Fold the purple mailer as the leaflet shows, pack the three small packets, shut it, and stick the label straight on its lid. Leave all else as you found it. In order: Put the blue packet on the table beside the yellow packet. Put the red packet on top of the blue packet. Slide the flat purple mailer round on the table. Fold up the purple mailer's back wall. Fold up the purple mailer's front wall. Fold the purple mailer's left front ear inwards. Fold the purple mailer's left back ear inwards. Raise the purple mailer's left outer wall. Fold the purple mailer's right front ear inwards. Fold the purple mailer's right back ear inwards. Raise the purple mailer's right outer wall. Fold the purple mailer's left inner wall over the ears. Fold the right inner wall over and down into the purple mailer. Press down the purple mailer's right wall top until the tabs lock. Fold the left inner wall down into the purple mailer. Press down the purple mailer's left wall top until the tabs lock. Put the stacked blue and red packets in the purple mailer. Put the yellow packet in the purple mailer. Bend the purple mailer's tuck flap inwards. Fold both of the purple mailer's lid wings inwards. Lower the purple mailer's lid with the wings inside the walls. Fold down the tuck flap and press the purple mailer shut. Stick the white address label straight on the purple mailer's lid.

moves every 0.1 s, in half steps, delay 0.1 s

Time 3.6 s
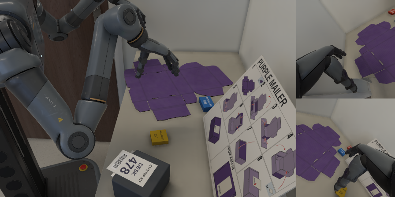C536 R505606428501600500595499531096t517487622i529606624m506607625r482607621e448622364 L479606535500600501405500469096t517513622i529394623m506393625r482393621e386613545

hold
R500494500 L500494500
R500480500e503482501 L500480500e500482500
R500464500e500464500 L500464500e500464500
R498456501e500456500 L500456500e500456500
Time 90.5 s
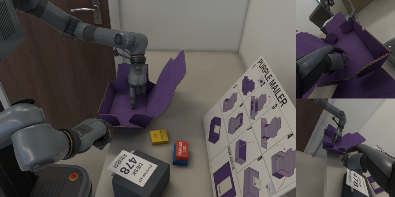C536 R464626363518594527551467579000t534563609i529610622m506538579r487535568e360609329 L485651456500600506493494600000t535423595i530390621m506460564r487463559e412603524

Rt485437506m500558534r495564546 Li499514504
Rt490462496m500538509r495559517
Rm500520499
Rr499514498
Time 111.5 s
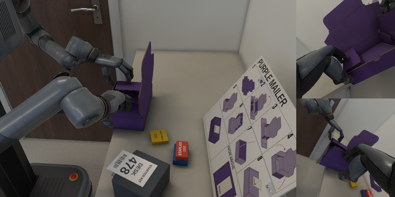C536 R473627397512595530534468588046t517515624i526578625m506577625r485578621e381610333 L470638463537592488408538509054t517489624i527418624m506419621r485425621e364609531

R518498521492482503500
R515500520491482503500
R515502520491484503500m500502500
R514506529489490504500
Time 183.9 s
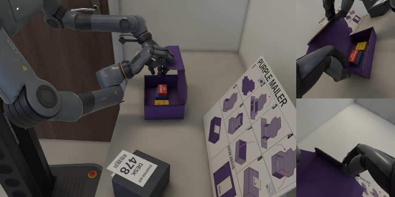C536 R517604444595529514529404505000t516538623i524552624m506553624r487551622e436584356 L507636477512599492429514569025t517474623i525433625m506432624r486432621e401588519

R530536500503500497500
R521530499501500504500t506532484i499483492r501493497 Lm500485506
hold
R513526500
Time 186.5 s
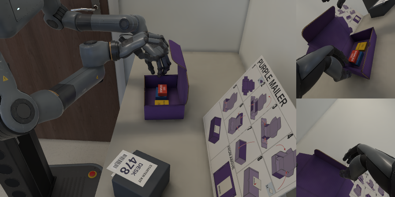C536 R506594438578561514562421502032t516523624i526572624m506572624r485572621e424585345 L506635477511599492428513568028t517475623i525432625m506429626r485431621e400588519

R511492401510504541500e470462430 L503410527487462500500m500506498
R525496413512504542500e494462445 L496408533487462500500m500514497
R555498437512506542500e528468471 L498410537487464498500m500515496
R583502465510506543500e563474498 L505412539487464498500m500509497
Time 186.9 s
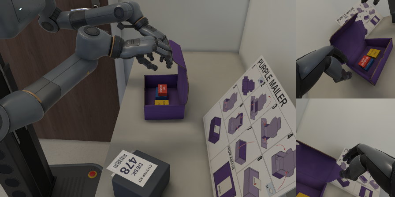C536 R509593417554582519584446493032t516523624i526571624m506571624r485572621e419577331 L507618482513598485412518544036t517477623i526429625m506420628r485429621e393590516

R602508489509506544500e586478522 L510416537485462501500
R582508499507504533500e572482526 L530430526487462500500
R537502502503502516500 L560454507487464498500
R504500499501500504500 L580474492487464498500
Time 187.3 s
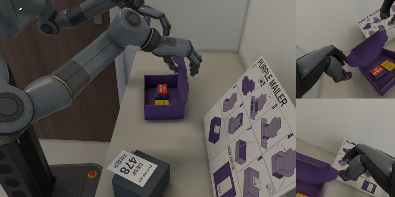C536 R527594413528593524596474488032t516523624i526571624m506571624r485572621e434572333 L510600490519596479404522514032t517477623i526429625m506429625r485429621e394592510

R496500499 L587490483489462498500e575506460
L571498484492472496500e556498483
L535502492497488497500e525498498
Le505498502
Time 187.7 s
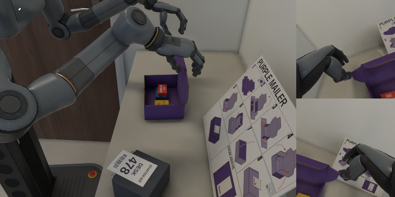C536 R527594412527593525596476487032t516523624i526571624m506571624r485572621e435572333 L527596487526593476404524487032t517477623i526429625m506429625r485429621e409593503

L498502501500500500500
hold
hold
hold
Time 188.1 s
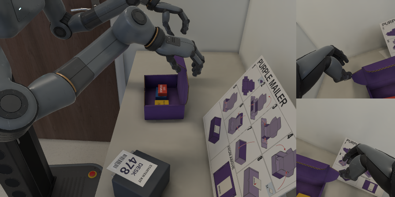C536 R527594413527593525596476487032t516523624i526571624m506571624r485572621e435572333 L528596487527593476404524485032t517477623i526429625m506429625r485429621e410593503

hold
L499502504
L499502503
L500502500
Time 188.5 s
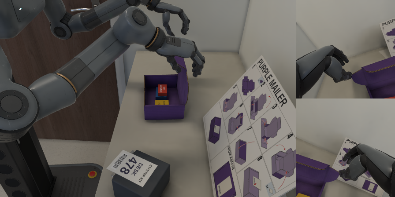C536 R527594413527593525596476487032t516523624i526571624m506571624r485572621e435572333 L528596487527593476404524486032t517477623i526429625m506429625r485429621e410593504

hold
hold
R505524502t500503500i500499500m500498500r500497500 L504524501t500498500i500504500m500503500r500503500
R510550505499498498500t500505500i500496500m500496500r500495500 L506550500502502499500t500496500i499506500m500505500r500505500
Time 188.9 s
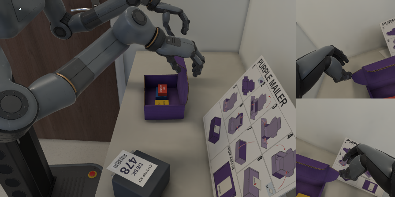C536 R527594413527593525596476487032t516523624i526571624m506571624r485572621e435572333 L529596487527593476404524486032t517477623i526429625m506429625r485429621e410593504

R509558508497496499500m500496500r500495500 L505558496501504497500m500505500r500505500
R504556507497494499500i500496500m500496500r500496500 L504556494t500496500m500504500
R502550506499494498500i500500501m500500501 L500550494500502500500i500503499m500501499
R499538504t501509498i500496499m500498499r500496500 L498538494502504499500t500491498i499506498m500503499r501506500
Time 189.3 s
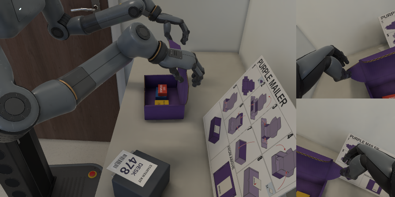C536 R529606414527593524596475491023t517528624i525567624m506567624r486566621e433575336 L530608487527593476404525488023t517474623i525434625m506434625r486434621e407593503

R499520503500498500500t500504500i500496500m500496500r500495500 L499520496t500497500i500505500m500505500r500505500
Rt500503500i500495500m500495500r500495500 L500506500t500497501m500504501r500505500
Rt500501501r500495500 Lt500499501i500502501m500504501r500506500
R500500500t500503500i500496500m500495500r500495500 Lt500496500i500505500m500505500
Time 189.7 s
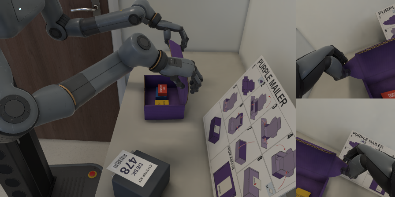C536 R529611415527593524596474492014t517532623i525563624m506563624r486561621e432576337 L530613486527593476404525490014t517469623i525439625m506438625r486439621e406594502

Ri500495500m500495500r500495500 Lt500495500i500505500m500506500r501506500
Rt500504500i500495500m500495500r500495500 Lt500495500i499505500m500506500r501506500
Ri500495500m500495500r500495500 L500500500t500495500i499505500m500506500
Rt500504500i500495500m500495500r500496500 Lt500495500
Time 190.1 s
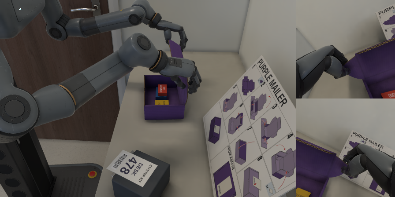C536 R529611415527593524596474492006t517535623i525558625m506558625r487556621e432576337 L530613486527593476404525489004t517465624i524444625m506444625r487446621e406594502

Rt500504500i499495500m500494500 Lt501492497i500505498m500503498r500504500
Rt500502500m500499500r500498500 Lt502479491i499510495m500506496
Rt501513495i499493496m500496497r500497500 Lt504469484i499516491m500509494
Rt503525488i499487493m500493495 Lt504469484i499517491
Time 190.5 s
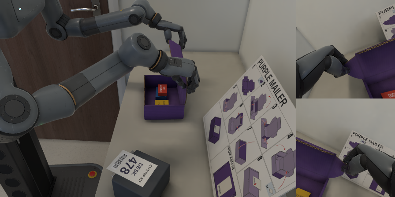C536 R529611415527593525596474492000t517537624i524554625m506554626r487552621e432576337 L530613486527593476404525489000t517462623i524447624m506446625r487451622e406594502

Rt505532484i499483491m500491495 Lt505471485i499518491m500511494
Rt505529485m500490495 Lt505472486
Ri499482492
R497500499502504499500 L496498501498496501500
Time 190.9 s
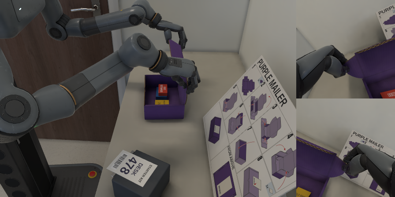C536 R529611415527593524596475493000t517541622i524554624m506555625r487549621e432576337 L530613486527593476404525489000t517460622i524447624m506446625r487452621e406594502

R483500499510526505500m500489494e487518517 L484500501489476506500e484504491
R468502498518550511500e474536536 L468502500482454508500e470506487
R458504502523558511500e466544548 L458504495476444510500e465504484
R455506505525556511500 L456506494474444511500e468502488
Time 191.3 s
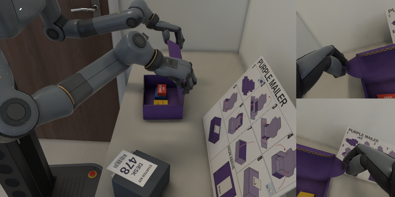C536 R526611415528592526594480472000t516541622i524553624m506555625r487549621e429580341 L527614486528593475407520470000t516460622i524447624m506445625r487452621e402594500

R456512509527552512500 L458510489472450510500e472502493
R458516512529546511500 L461516484468454511500i499516492m500514493e475502494
R460522518531538511500 L461520477465462510500e475500500
R465524520529530509500 L466522476469472508500e477498508
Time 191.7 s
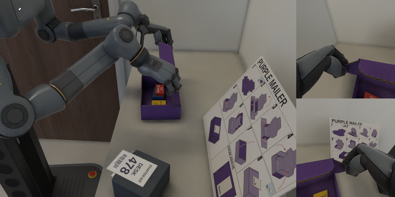C536 R516613417532589533576496435000t515541622i524552624m506556624r487549621e420589351 L517615485533589468425504434000t515460622i524449624m506444624r487452621e396595498

R478518516519516506500 L481516481481484506500e487498506
L496510489t507470485m500512495
L504506492496502501500
hold
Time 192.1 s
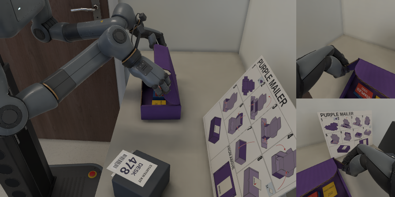C536 R511615419535585540566509425000t516539623i524553624m506554624r487549621e415591356 L512617482536585461436492424000t516461623i524448624m506446624r487452621e392594499

R502508506
Rt506528487i499486493m500491497 L502506493t506472487i499515493m500510496
R498510511506500500500t505521492i499490496m500493498 L497508486492498501500t505479492i499511496m500507498e494500502
R492514520512504498500t505516494i499493497m500495499 L495510480487496498500t505484494i499508497m500506498e488500502
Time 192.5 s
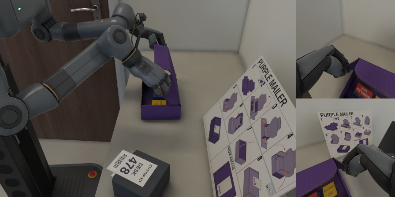C536 R511615419535585540566509425000t516539623i524553624m506554624r487549621e415591356 L512617482536585461436492424000t516461623i524448624m506446624r487452621e392594500

R493514523514504497500t504513495i500494498m500497499 L496512476486498496500t504487496i499507498m500504499e489498504
R496512525514502497500t503511496i500495498m500498499 L497510473486498496500t503489496i499506498e491498505
R500510525513500500500t501510497m500499500 L502508474485500501500t501490497m500502500
R503510527512500504500t500509497i500495498 L504508473487500505500t500491497i499506498m500501500
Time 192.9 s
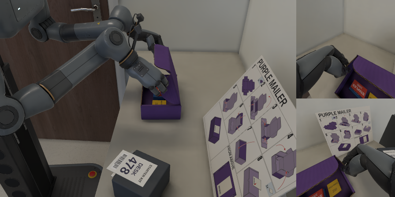C536 R509616422539580546562514423000t519537623i524555624m506553624r487549621e411592358 L510618478540580456439487422000t519463624i524445625m506447624r487452621e389594500

R505508526513500506500t499508498m500501501 L507508472485500505500t499491498e511502496
R507508527513498506500i499494498 L507506472485502505500t498492498e513500506
Rt498508498 L506506479i499509497m500500499e511500507
R503504516503494503500t498508498m500499499 L506504485497506503500t497491497m500499500
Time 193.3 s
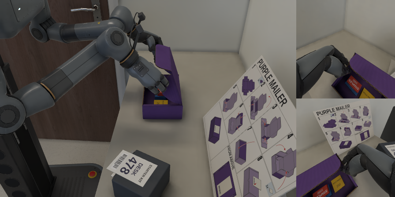C536 R510616425538577551559522423005t520536624i525559625m506553625r487549621e411593361 L511618475540577450442479421005t520465625i525440626m506447625r487452621e391594500

R508498499496490508500 L509500501503510508500
R518492485491484511500 L518492515508516512500t497493498i499511497m500501500
R530486475487482513500i499491498 L529488524511518515500
R535484473487482511500t499505498i500495499 L535486528513518513500t499495498i499507498
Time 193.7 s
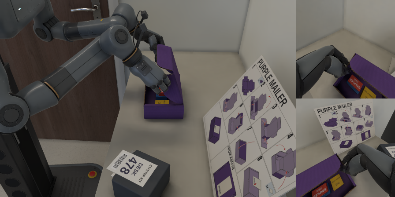C536 R511615424532580550562522424004t519536624i525559625m506553624r487549621e414593360 L512617477534580451440478423004t518464624i525441626m506446625r487452621e395594503

R526488483492488507500t501501500i500499500m500499500 L523490518507514508500t501499500i500501500m500501500
Rt501498500i500503500m500501500r500501500 Lt502501500i500496500m500499500r500499500
Rt501498500i500505500r500502500 L500500500t501502500i500495500m500498500r500498500
Rt501497500i500505500m500502500r500503500 Lt501503500i500495500m500497500r500497500
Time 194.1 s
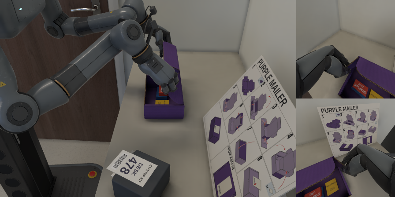C536 R516613420524585547566521428003t518536624i524557625m506554624r487549621e420591359 L517615481525585453435479427003t518464624i524443626m506447625r487452621e403593507

Rt501497500i500504500m500503500r500503500 Lt500504500i500495500m500497500r500497500
Rt500494500i501505500m500507500r499507500 Lt500506500i501494500m500493500r499493500
Rt499495500m500510500r499514500 Lt499505500m500490500r499487501
Rt498497500i500502500m500509500r499511500 Lt499503500i500498500m500490500r499489500
